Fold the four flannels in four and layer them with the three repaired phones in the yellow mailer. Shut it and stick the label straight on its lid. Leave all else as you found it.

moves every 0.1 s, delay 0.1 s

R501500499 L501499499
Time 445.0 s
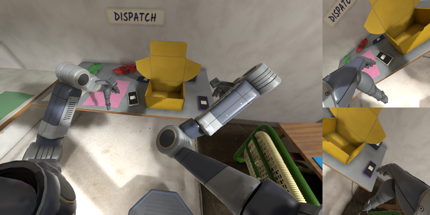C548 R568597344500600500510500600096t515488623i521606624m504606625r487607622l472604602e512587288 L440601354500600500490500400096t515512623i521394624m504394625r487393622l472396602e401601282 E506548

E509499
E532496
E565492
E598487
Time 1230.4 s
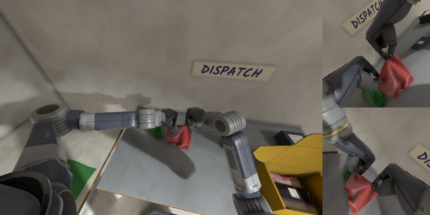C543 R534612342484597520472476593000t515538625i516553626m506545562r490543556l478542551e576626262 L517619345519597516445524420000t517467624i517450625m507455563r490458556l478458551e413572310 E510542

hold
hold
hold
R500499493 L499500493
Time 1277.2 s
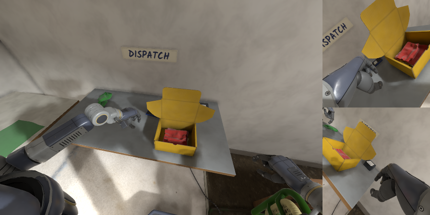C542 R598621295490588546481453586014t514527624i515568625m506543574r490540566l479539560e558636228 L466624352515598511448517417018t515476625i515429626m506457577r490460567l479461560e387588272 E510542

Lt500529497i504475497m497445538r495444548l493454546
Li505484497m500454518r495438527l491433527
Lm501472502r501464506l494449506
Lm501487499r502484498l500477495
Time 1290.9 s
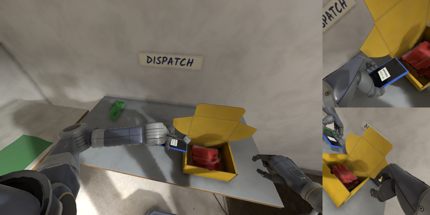C542 R598621295490588546481453586014t514527624i515568625m506543574r490540566l479539560e558636228 L516629327509600499473501404062t515492624i521414625m504415625r488415622l472418609e427594310 E510542

L538499490500498499500
L538499492e542498510
L539500493e543495508
L541502494500499500500e544495505
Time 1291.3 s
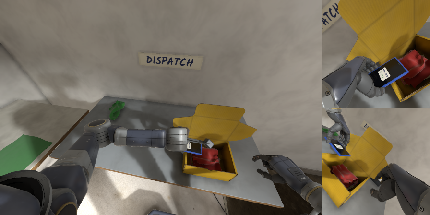C542 R598620295490588546481453586014t514527624i515568625m506543574r490540566l479539560e558636228 L534629324509600499475501403062t515492624i521414625m504415625r488415622l472418609e446593314 E510542

L541503494e543497501
L539504495501498499500e539497499
L533505497
L526506498500499499500
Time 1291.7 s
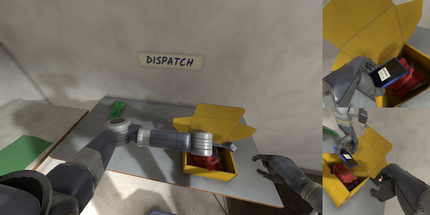C542 R598621295490588546482453586014t514527624i515568625m506543574r490540566l479539560e557636228 L549631322509600499477501403062t515492624i521414625m504415625r488415622l472418609e460592315 E510542

L518509499
L512512500
L508517500
L506522499e505506496
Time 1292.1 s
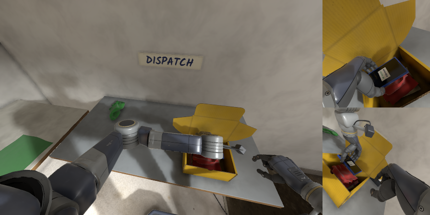C542 R598621295490588546481453586014t514527624i515568625m506543574r490540566l479539560e557636228 L558638322510600499478501403062t515492624i521414625m504415625r488415622l472418609e469594312 E510542

L503523500
L502520501
L501516500
L500512499
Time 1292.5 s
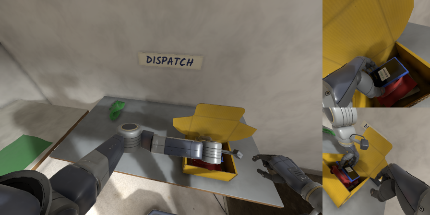C542 R598620295490588546482453586014t514527624i515568625m506543574r490540566l479539560e558636228 L559646323510600499478501403062t515492624i521414625m504415625r488415622l472418609e470596311 E510542

L499506500
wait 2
L498498499
hold
L499501499
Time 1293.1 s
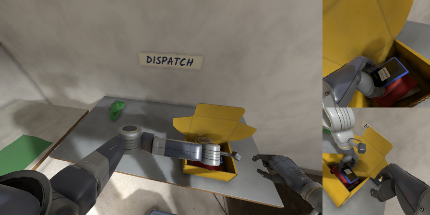C542 R598620295490588546481453586014t514527624i515568625m506543574r490540566l479539560e558636228 L559649323510600499478501403062t515492624i521414625m504415625r488415622l472418609e470598310 E510542

L499504499
L499506499
L499507500
L499507500
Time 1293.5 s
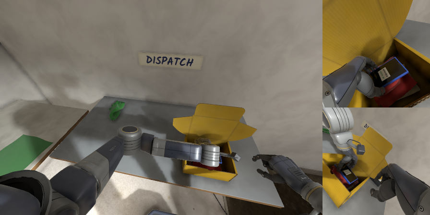C542 R598620295490588546481453586014t514527624i515568625m506543574r490540566l479539560e558636228 L559651323510600499478501403062t515492624i521414625m504415625r488415622l472418609e470599309 E510542

L499507499
L499507498e501500499
L498507497e501500499
L498506497
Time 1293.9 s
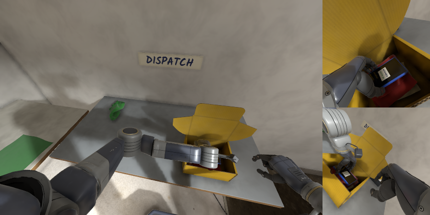C542 R598620295490588546481453586014t514527624i515568625m506543574r490540566l479539560e558636228 L559655323510600499478501403062t515492624i521414625m504415625r488415622l472418609e470600309 E510542

L498505498
L499503499
hold
hold
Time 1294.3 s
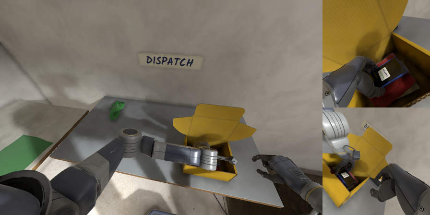C542 R598621295490588546482453586014t514527624i515568625m506543574r490540566l479539560e557636228 L559657322510600499478501403062t515492624i521414625m504415625r488415622l472418609e470601308 E510542

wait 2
Lt500486499i500507500m500505499r500502500
Lt499500500i500501500m500501500r500501500
Lt500502500i500498500m500498500r500498500l500498500
Lt500502500i500497500m500497500r500497500l500497500
Lt500503500i500496500m500496500r500495500l500496500
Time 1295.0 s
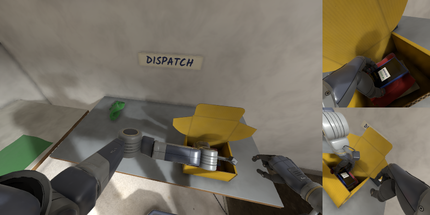C542 R598621295490588546481453586014t514527624i515568625m506543574r490540566l479539560e557636228 L559657322510600499478501403066t515494624i521413625m504413625r488414622l472417609e470601308 E510542

Lt500507500i500493500m500494500r500493500l500490498
Lt500505500i500495500
Li500498500m500497500
Li500501500
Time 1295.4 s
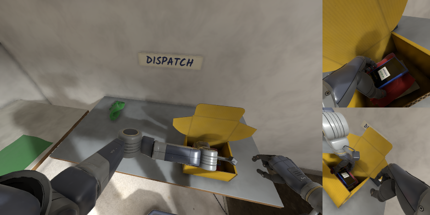C542 R598621295490588546481453586014t514527624i515568625m506543574r490540566l479539560e557636228 L559657322510600499478501403078t515500624i521406626m504407625r488407622l472406607e470601308 E510542

hold
hold
Lt500499500
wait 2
L499495499
L499487499
L499479500
L499473500
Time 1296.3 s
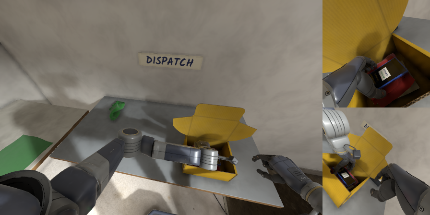C542 R598621295490588546481453586014t514527624i515568625m506543574r490540566l479539560e557636228 L559654322510600499478501403077t515499624i521407626m504407625r488407622l472406607e470599309 E510542

L498470498e502487507
L496469497e501486508
L494470497e500488507
L492471497e498489506
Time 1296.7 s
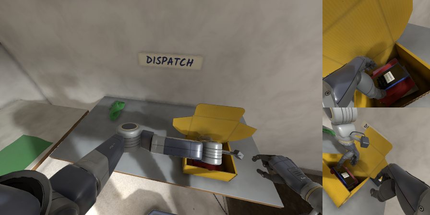C542 R598621295490588546482453586014t514527624i515568625m506543574r490540566l479539560e557636228 L559642322510599499478501403077t515499624i521407626m504407625r488407622l472406607e470595311 E510542

L491472496
L491477496
L494485497
L497493498
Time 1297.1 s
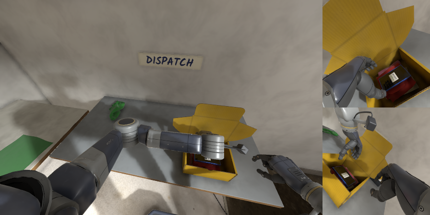C542 R598621295490588546481453586014t514527624i515568625m506543574r490540566l479539560e558636228 L555630320510599499478501403077t515499624i521407626m504407625r488407622l472406607e468591314 E510542

hold
hold
hold
L492498499501501500500
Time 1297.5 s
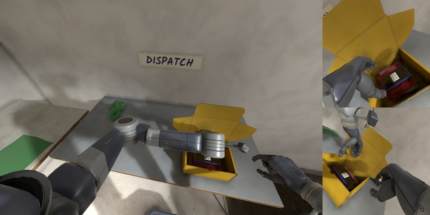C542 R598621295490588546482453586014t514527624i515568625m506543574r490540566l479539560e557636228 L555629320510600499478501403077t515499624i521407626m504407625r488407622l472406607e468591314 E510542

L483496499501504499500
L474494501502506499500e469501505
L466493502502508499500e460500505
L461492502502510498500e450501502
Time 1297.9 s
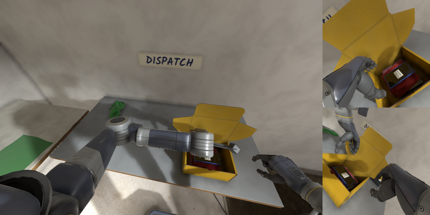C542 R598621295490588546481453586014t514527624i515568625m506543574r490540566l479539560e557636228 L547627321511599501471504404077t515499624i521407626m504407625r488407622l472406607e461591315 E510542

L458492503502511498500e444502497
L456492504503511498500e441502491
L456494504503511498500e439502485
L456496505502511498500e439499479
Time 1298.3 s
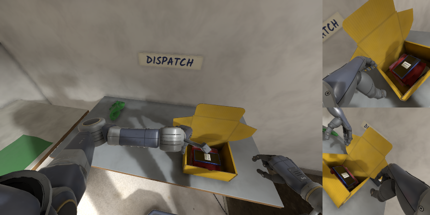C542 R598621295490588546481453586014t514527624i515568625m506543574r490540566l479539560e558636228 L529624322515599503456509411077t515499624i521407626m504407625r488407622l472406607e437592314 E510542

L457497507502511498500e440497473
L457498508502508499500e445494470
L457499508502505500500e451492468
L458500509501504501500
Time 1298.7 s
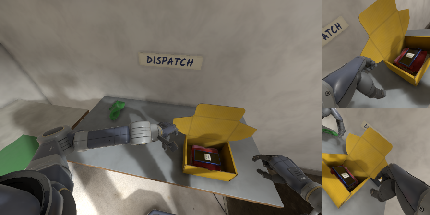C542 R598620295490588546481453586014t514527624i515568625m506543574r490540566l479539560e558636228 L508623326517598504443513419077t515499624i521407626m504407625r488407622l472406607e406590299 E510542

L458500511501504501500
L459500512501503501500
L459501513501503501500e470483467
L459502515501504501500e474480469
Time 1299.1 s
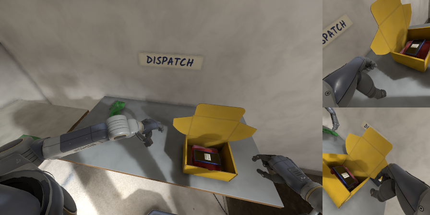C542 R598620295490588546481453586014t514527624i515568625m506543574r490540566l479539560e558636228 L490623331516599505439514422077t515499624i521407626m504407625r488407622l472406607e391584283 E510542

L460503516502503501500e479481471
L464503515502503501500e484485475
L468503513501503501500
L475502510501502501500
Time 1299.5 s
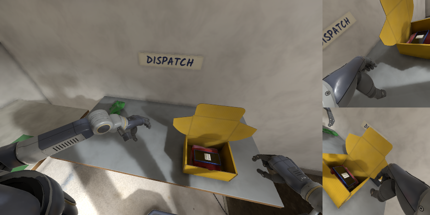C542 R598620295490588546481453586014t514527624i515568625m506543574r490540566l479539560e558636228 L475624338516599506435515425077t515499624i521407626m504407625r488407622l472406607e385578274 E510542

L482502507
L491501503500501500500
L498500500
hold
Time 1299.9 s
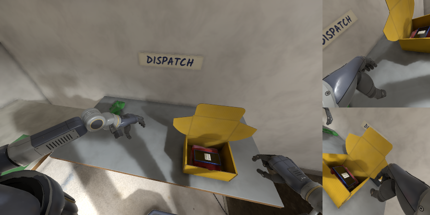C542 R598620295490588546481453586014t514527624i515568625m506543574r490540566l479539560e558636228 L468625340515599506434515427077t515499624i521407626m504407625r488407622l472406607e382577269 E510542

hold
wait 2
L502500499
hold
hold
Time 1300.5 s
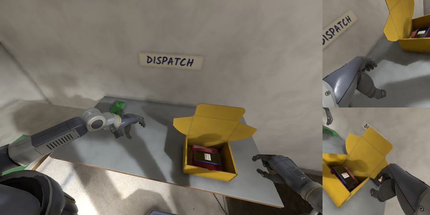C542 R598620295490588546481453586014t514527624i515568625m506543574r490540566l479539560e558636228 L469625340515599506434515427077t515499624i521407626m504407625r488407622l472406607e383577269 E510542

hold
Lt500501500i500499500m500501500
Lt500503500i499496500m500514497r500507499l501501500
Lt500508500i497492500m501533484r500526492l503519503
Lt500511499i495490498m502545461r502550466l506546492
Lt500510499i496492498m502533457r502544450l507554467
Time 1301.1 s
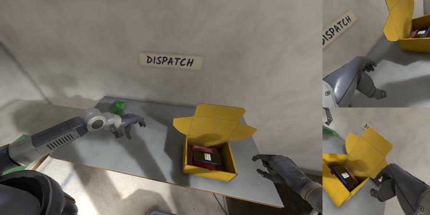C542 R598620295490588546481453586014t514527624i515568625m506543574r490540566l479539560e558636228 L469625340515599506434515427075t515503624i520402626m504422621r488416620l473410608e383577269 E510542

Lm501516470l504535451
Lr501505479
Lm500501493l499498482
Lr500500498l500498496
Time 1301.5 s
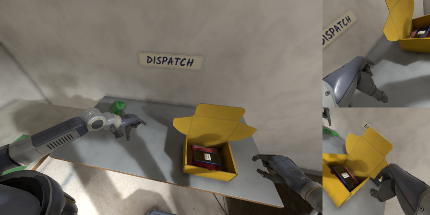C542 R598620295490588546481453586014t514527624i515568625m506543574r490540566l479539560e558636228 L469625340515599506434515427072t515512623i516394624m506456579r490460571l478462563e383577269 E510542

Lr500500498l501500498
Lr500500498l501500499 B501502500
Lr500500498 B502508500
Lr500500498 B505517500
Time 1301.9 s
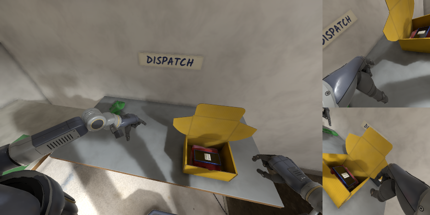C542 R598621295490588546481453586014t514527624i515568625m506543574r490540566l479539560e557636229 L469625341515599507434515427072t515512623i516394624m506456574r490460569l479461560e381577270 E510542

Lr500500498 B507527500
B510536500
B512544500
B514551499
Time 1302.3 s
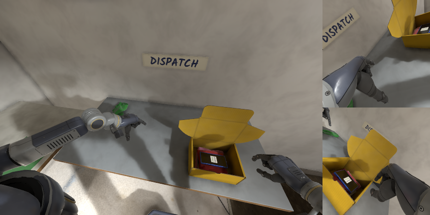C542 R598621296490588546482453586014t514527624i515568625m506543574r490540566l479539560e557636229 L468625341515599507434515427072t515512623i516394624m506456574r490460567l479461560e381577270 E510542

B516556499
B517560500
B517562500
B518564499
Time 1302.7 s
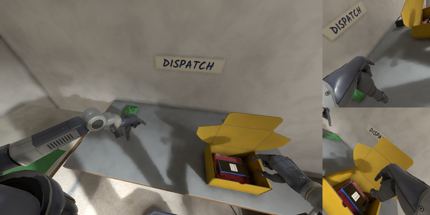C542 R598621295490588546481453586014t514527624i515568625m506543574r490540566l479539560e555636230 L469625341515599506434515426072t515512623i516394624m506456574r490460567l479461560e379577271 E510542

L499499498 B518564499
B517563500
B516559500
B515555500
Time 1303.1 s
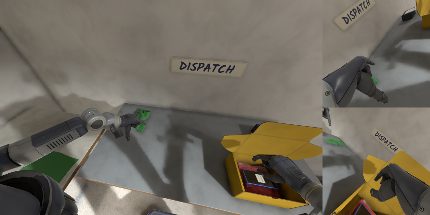C543 R598620295490588546481453586014t514527624i515568625m506543574r490540566l479539560e558636228 L469625340515599506434515427072t515512623i516394624m506456574r490460567l479461560e383577269 E510542

B514549499
B512542499
B509534500
B507525500
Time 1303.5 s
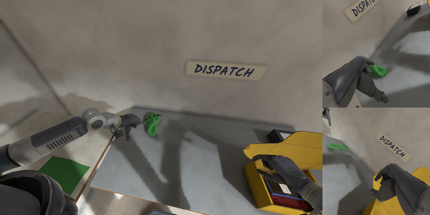C543 R599620295490588546481453586014t514527624i515568625m506543574r490540566l479539560e559636228 L469625340516599506434515426072t515512623i516394624m506456574r490460567l479461560e384577269 E510542

B505516500
B502507500
hold
hold
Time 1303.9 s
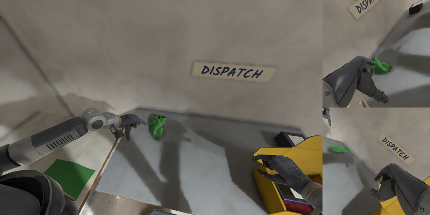C543 R599620295490588546481453586014t514527624i515568625m506543574r490540566l479539560e559636228 L469625340515599506434515427072t515512623i516394624m506456574r490460567l479461560e384577269 E510542

hold
hold
hold
hold
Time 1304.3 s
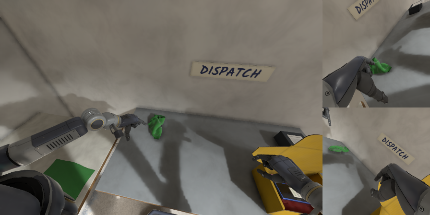C542 R598620295490588546481453586014t514527624i515568625m506543574r490540566l479539560e558636228 L469625340515599506434515426072t515512623i516394624m506456574r490460567l479461560e382577269 E510542

hold
hold
hold
hold
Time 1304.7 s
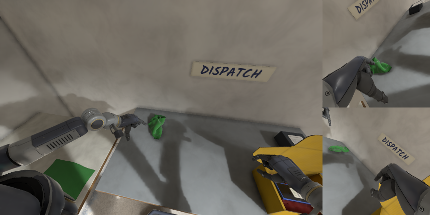C542 R598620295490588546481453586014t514527624i515568625m506543574r490540566l479539560e558636228 L469625340515599506434515427072t515512623i516394624m506456574r490460567l479461560e382577269 E510542

hold
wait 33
Lt500497501i500502501
R497500500 L501500502500498500500t499486502i499515502
R494500501499500500500 L501502506500495500500t499484501i499517501
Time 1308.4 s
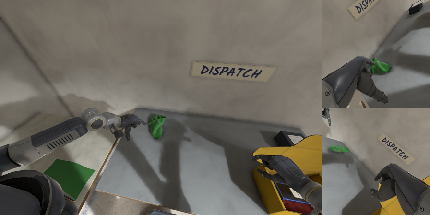C542 R598620295490588546481453586014t514527624i515568625m506543574r490540566l479539560e558636228 L469625340515599506434515426070t515511623i516395624m506456574r490460567l479461560e383577270 E510542

R491501503498500499500 L501503510500492501500t500487500
R488501504498500499500 L502505512499491502500t500491499i500510499
R485502505498500499500 L503506515499489501500t500488500i500513500
R483502505498500499500 L502507517500487501500t500485500i500514500
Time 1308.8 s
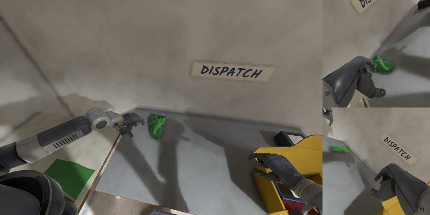C542 R594621297491590543481456588014t514527624i515568625m506543574r490540566l479539560e554636228 L469627346513599507443513419044t515494624i515414625m506456574r490460567l479461560e385580275 E510542

R483502505498500499500 L502508518500486502500t500487500i500513500
R483502505497500499500 L502509518500486502500t500490500i500510500
R483502505497500499500 L502509518500486502500t500492500i500504500e513510518
R482502504498499498500 L503510518499487502500t500499500i500503500
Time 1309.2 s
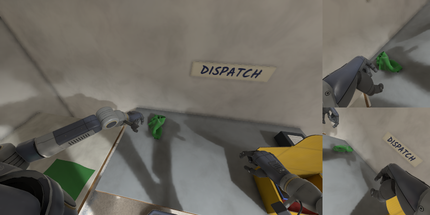C542 R587622299493591540480459589014t514527624i515568625m506543574r490540566l479539560e551636227 L470631353510599508459512410023t515480624i515428625m506456574r490460567l479461560e389584280 E510542

R482503503498500499500 L502511518499487502500t500497500i500502500
R482503503498500499500 L502511518500486502500i500504500r500499499
R482503503 L501511518500486502500t501489498i501511498m500500498r500500497l500499498
R483503503499500499500 L501512518500486501500t500497499i500503499m501500500r500500499l500499500
